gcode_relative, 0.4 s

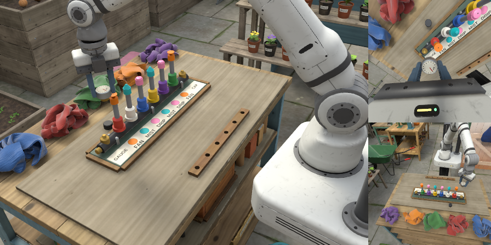R 610 228 224, -1 0 -100, -51 -86 1, 40. Base. Camera -104 746 752, 51 -61 -61, -78 -62 -4

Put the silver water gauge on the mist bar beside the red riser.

G91 G1 X6.2 Y18.2 Z-81.6 A0.0 B0.0 C0.0 S30.4
